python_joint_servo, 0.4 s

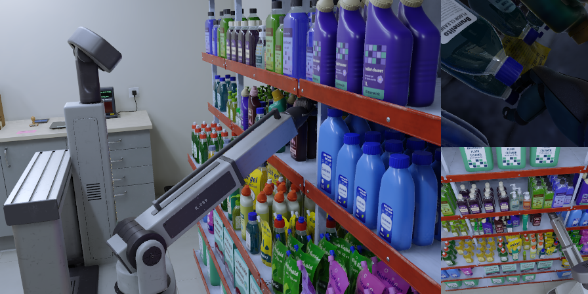R joints -20 116 237 -12 -31 -76, 885 241 511, 91 -40 -10, 40 92 -1, 45, tips 16 17 122, 21 77 123, 3 77 123, -12 70 119, -28 72 108. Torso joints 513. Base. Camera 35 -1159 832, 21 94 -27, 97 -23 -4
arm.servo_j([-0.341, 2.016, 0.237, -0.203, -0.538, -1.331])
arm.gripper.move(0.045)
arm.move_thumb(0.016, 0.017, 0.122)
arm.move_index(0.021, 0.077, 0.123)
arm.move_middle(0.003, 0.077, 0.123)
arm.move_ring(-0.012, 0.070, 0.119)
arm.move_little(-0.028, 0.072, 0.108)
torso.move(0.513)
base.move(0.000, 0.000, 0.000)

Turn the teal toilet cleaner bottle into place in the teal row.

arm.gripper.move(0.046)
arm.move_thumb(0.015, 0.017, 0.122)
arm.move_index(0.021, 0.078, 0.123)
arm.move_middle(0.004, 0.078, 0.123)
arm.move_ring(-0.012, 0.078, 0.119)
arm.move_little(-0.028, 0.080, 0.107)
